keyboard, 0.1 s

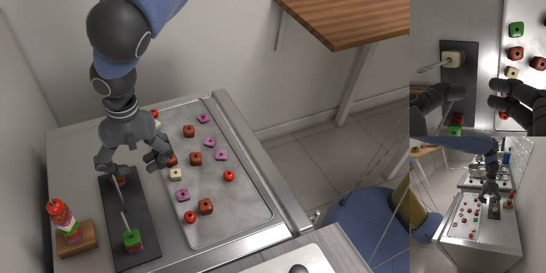R -158 599 444, -1 100 0, 94 1 35, 33, tips 0 -29 158, 15 26 160, -15 27 160. Camera 1548, -1 74 67, 100 1 0

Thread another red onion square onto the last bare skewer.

> d20 f7 s3
